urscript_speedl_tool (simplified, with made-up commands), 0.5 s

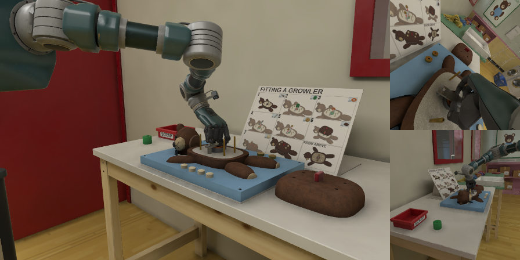R 69 263 989, 0 100 -1, 68 -1 -74, 9, tips 17 30 106, 18 63 108, 6 45 63, -10 42 56, -22 42 51. Base. Camera 308, 0 20 98, 100 2 0

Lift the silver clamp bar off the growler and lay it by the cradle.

speedl(in_tool([-0.002, 0.002, -0.055, 0.00, 0.00, -0.02]), a=5)
rq_move(255)
set_thumb([0.000, 0.000, 0.000])
set_index([0.000, 0.000, 0.000])
set_middle([0.000, 0.000, 0.000])
set_ring([0.001, 0.003, -0.001])
set_little([0.000, 0.000, 0.000])
set_base([0.000, 0.000, 0.000])
